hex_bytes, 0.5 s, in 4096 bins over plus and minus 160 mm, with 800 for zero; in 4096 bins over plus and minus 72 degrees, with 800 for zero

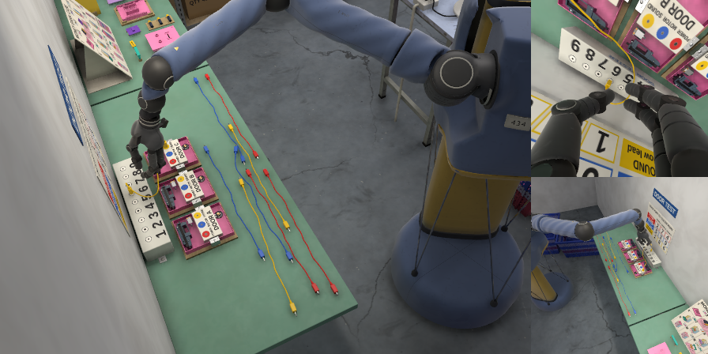R -482 1197 1027, -32 93 -15, 78 17 -61, 16, tips 0 -20 177, 15 19 178, -15 18 178. Base. Camera 1375, -6 78 63, 100 8 0

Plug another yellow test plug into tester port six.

77D6ADC55800800800E56800800800800800800800800800800800800
